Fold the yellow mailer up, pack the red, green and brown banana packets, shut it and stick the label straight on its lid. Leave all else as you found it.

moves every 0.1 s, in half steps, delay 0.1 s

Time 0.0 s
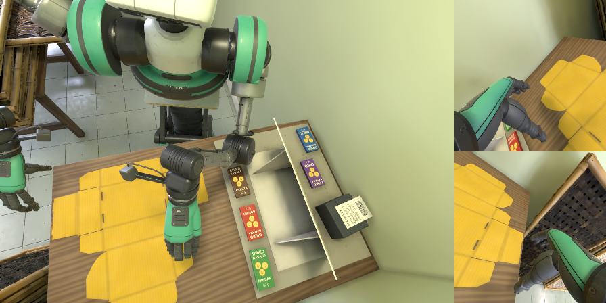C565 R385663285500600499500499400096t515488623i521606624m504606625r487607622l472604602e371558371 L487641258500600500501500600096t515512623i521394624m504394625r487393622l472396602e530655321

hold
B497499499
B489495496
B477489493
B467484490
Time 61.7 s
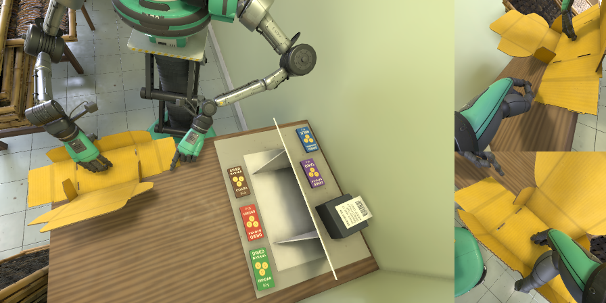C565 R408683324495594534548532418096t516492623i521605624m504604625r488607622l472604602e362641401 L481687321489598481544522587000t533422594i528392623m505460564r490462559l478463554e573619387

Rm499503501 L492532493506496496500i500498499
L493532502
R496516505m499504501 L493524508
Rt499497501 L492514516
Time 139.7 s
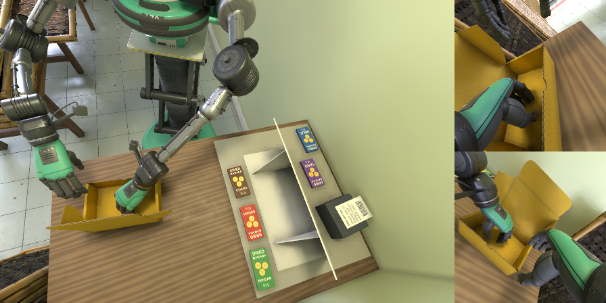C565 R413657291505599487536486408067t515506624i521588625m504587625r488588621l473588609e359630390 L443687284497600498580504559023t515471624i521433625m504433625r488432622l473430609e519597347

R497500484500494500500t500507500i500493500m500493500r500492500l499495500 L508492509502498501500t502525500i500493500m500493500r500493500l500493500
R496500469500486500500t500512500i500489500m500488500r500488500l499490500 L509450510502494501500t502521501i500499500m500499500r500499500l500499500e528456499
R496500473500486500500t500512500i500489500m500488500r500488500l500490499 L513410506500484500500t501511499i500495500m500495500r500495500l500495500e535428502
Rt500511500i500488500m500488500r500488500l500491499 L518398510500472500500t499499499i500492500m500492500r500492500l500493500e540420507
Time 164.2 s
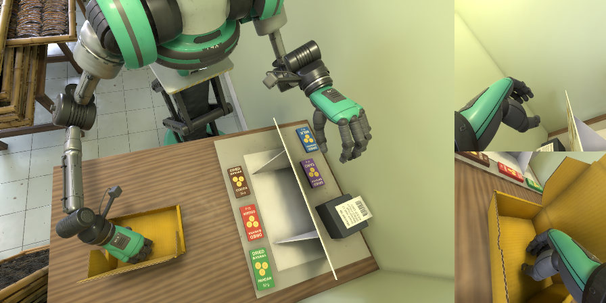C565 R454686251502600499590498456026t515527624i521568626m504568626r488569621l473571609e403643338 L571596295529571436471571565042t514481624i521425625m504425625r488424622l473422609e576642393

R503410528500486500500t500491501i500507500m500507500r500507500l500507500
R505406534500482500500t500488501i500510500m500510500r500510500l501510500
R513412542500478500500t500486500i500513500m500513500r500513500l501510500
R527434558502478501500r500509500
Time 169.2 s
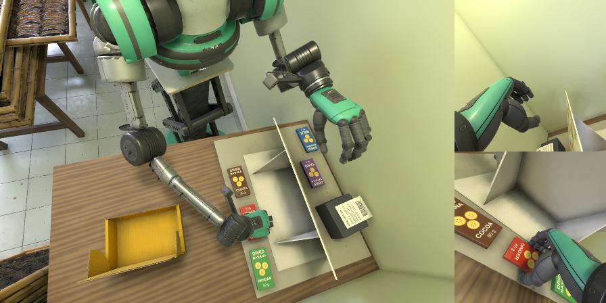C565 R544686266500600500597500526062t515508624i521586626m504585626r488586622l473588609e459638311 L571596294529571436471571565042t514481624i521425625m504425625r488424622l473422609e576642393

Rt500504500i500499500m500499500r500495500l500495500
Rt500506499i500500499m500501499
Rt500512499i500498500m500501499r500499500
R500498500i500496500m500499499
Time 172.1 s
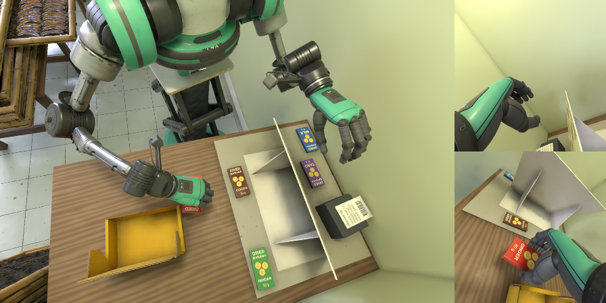C565 R491661284501600500600499500051t515514624i521580625m504580625r487580621l473578609e404638329 L571596294529571436471571565042t514481624i521425625m504425625r488424622l473422609e576642394

R423504478501536503500
R437504474501538503500
R448504472499538502500
R455504472499538502500
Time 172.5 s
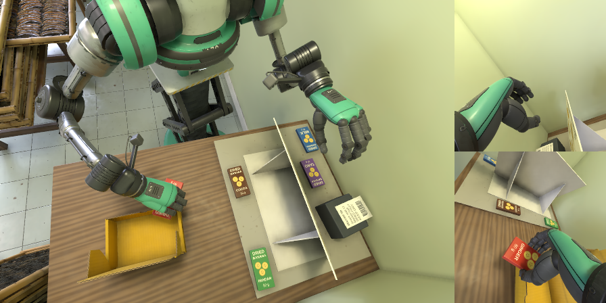C565 R475662280500600500597500475051t515514624i521580625m504580625r487580621l473578609e396638341 L571596294529571436471571565042t514481624i521425625m504425625r488424622l473422609e576642393

R457504472499538502500
R457504471499538502500
R458504469500538500500
R465504465500538500500
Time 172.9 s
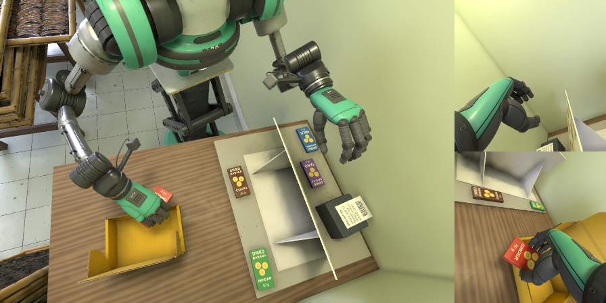C565 R466663275500600500588500452051t515514624i521580625m504580625r487580621l473578609e395640348 L571596294529571436471571565042t514481624i521425625m504425625r488424622l473422609e576642393

R476506460499538502500
R484506454499538502500
R488506454500538500500
R489506452500538500500
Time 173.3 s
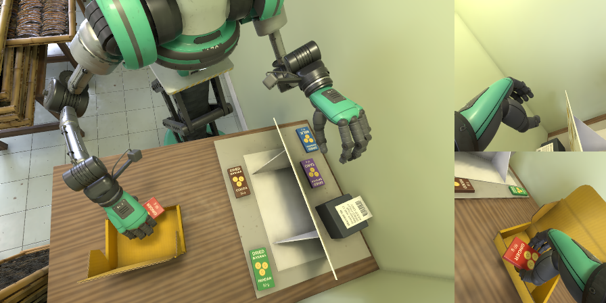C565 R459664266500600500568500427051t515514624i521580625m504580625r487580621l473578609e396641348 L571596294529571436471571565042t514481624i521425625m504425625r488424622l473422609e576642393

R490512454499536502500
R492530461499532502500
R495550473500528500500
R499564483500522500500
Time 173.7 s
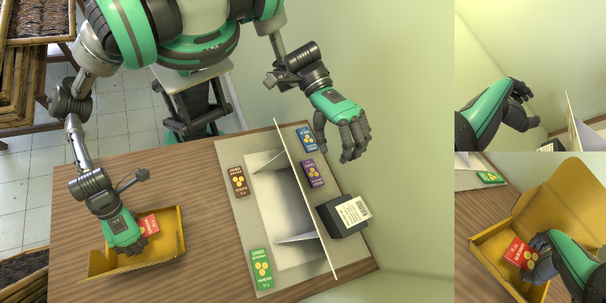C565 R457668256500600500546501411051t515514624i521580625m504580625r487580621l473578609e400643344 L571596294529571436471571565042t514481624i521425625m504425625r488424622l473422609e576642393

R503568492498514499500
R503560497498510499500
R503548499
R501534498
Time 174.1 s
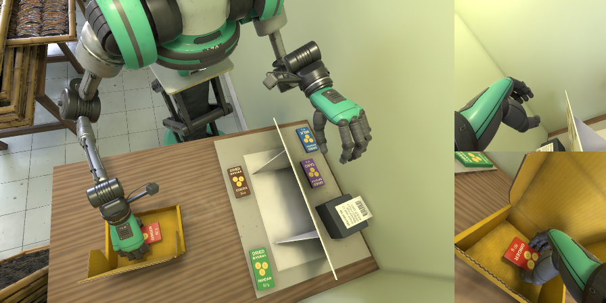C565 R457682253500600500535500406051t515514624i521580625m504580626r487580621l473578609e404647347 L571596294529571436471571565042t514481624i521425625m504425625r488424622l473422609e576642393

R500524500499502502500t499510499i500495500m501497499r500498500
Rt500503500i500498500m500499500r500499500
R499502502500500500500t500499500i500501500m500501500r500501500l500501500
R499500502t500499500r500502500l500502500
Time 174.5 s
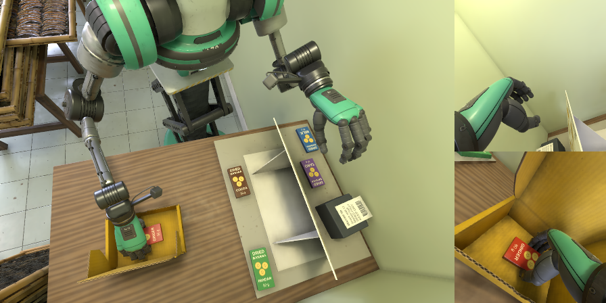C565 R457687253500600500533500406052t515513624i521580625m504580625r487580621l473578609e405648348 L571596294529571436471571565042t514481624i521425625m504425625r488424622l473422609e576642393

Rt500499500i500502500m500502500r500502500l500503500
R500500500t500498500i500503500m500503500r500503500l500503500
Rt500495500i500505500m500506500r500505500l501504500
Ri500504500m500506500l500505500
Rt500497500i500502500m500505500
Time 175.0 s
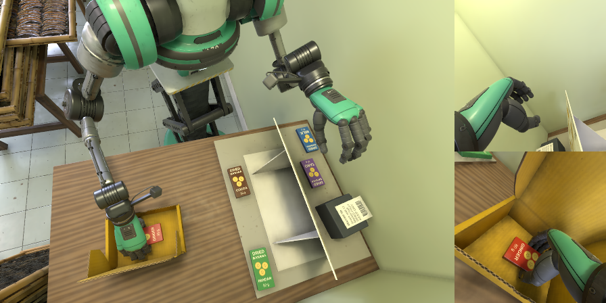C565 R457687253500600500534500406058t515510624i521584625m504583625r487583621l473582609e405648348 L571596294529571436471571565042t514481624i521425625m504425625r488424622l473422609e576642393

Rm500504500
Rl500502500
Rm500501500l500502500
Rl500502500
Rl500502500
Rm501499500
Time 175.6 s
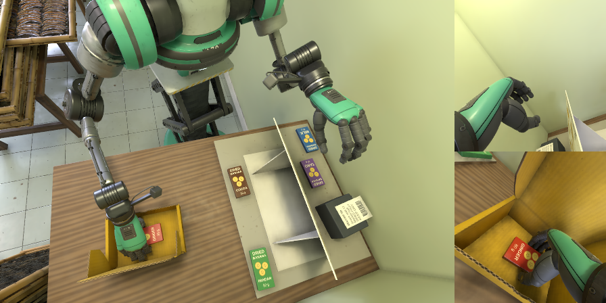C565 R457687253500600500534500406065t515507624i521586625m504588625r487586621l473588609e405648348 L571596294529571436471571565042t514481624i521425625m504425625r488424622l473422609e576642393

R500496500
R500476500m501498500
R500452500500498500500m500498500
R499426504500492500500l499501500
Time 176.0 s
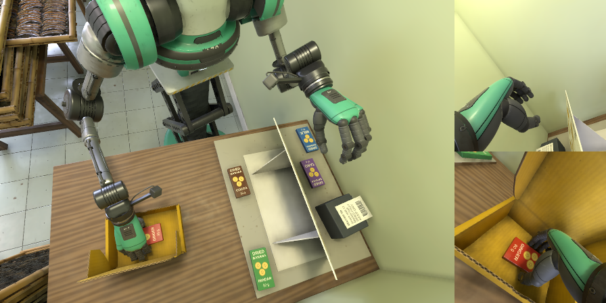C565 R457685253500600500534500406065t515507624i521586625m505587625r487586621l473589609e404648347 L571596294529571436471571565042t514481624i521425625m504425625r488424622l473422609e576642393

R499408508500486500500
R499408516500480500500
R502424524500474500500
R507452536500468500500
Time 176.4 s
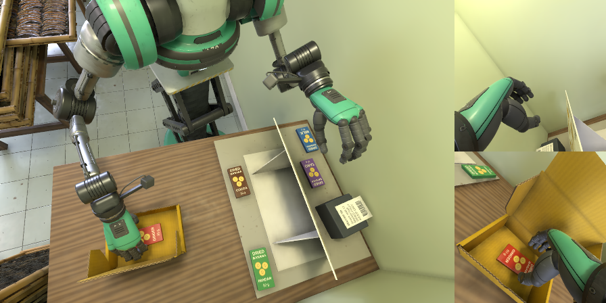C565 R457668255500600500542500409064t515507624i521586625m504586625r487586621l472590609e400644344 L571596294529571436471571565042t514481624i521425625m504425625r488424622l473422609e576642393

R510476544500464500500
R511490548501462498500
R511492548503462499500
R514494545502462501500
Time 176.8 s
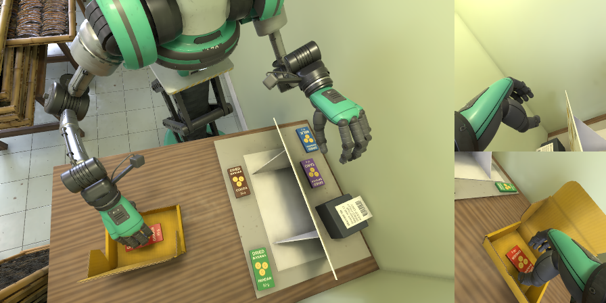C565 R459661264500600499564499423064t515507624i521586625m504586625r487586621l472590609e397641346 L571596294529571436471571565042t514481624i521425625m504425625r488424622l473422609e576642393

R521494543500462500500
R529498538500462500500
R538502532500462500500
R543504528501462498500
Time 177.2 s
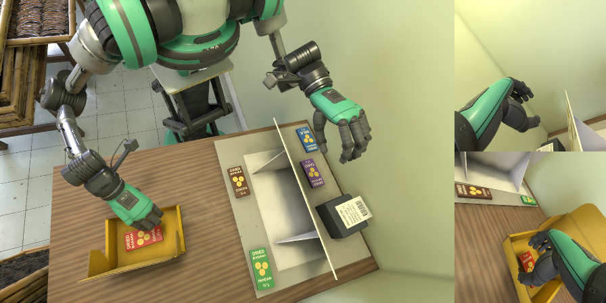C565 R464660273500600499583500444064t515507624i521586625m504586625r487586621l472590609e395640347 L571596294529571436471571565042t514481624i521425625m504425625r488424622l473422609e576642393

R543504528501462498500
R543502528500462500500
R548502527500462500500
R557502526501462498500
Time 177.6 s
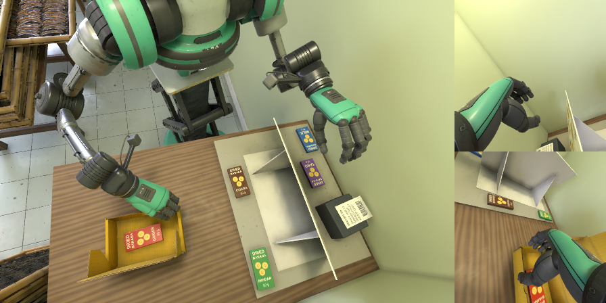C565 R473661279500600499595500470064t515507624i521586625m504586625r487586621l472590609e395638342 L571596294529571436471571565042t514481624i521425625m504425625r488424622l473422609e576642393

R570502524501464498500
R585498518500466500500e544502439
R595496511500468500500e562510435
R601494501498474499500
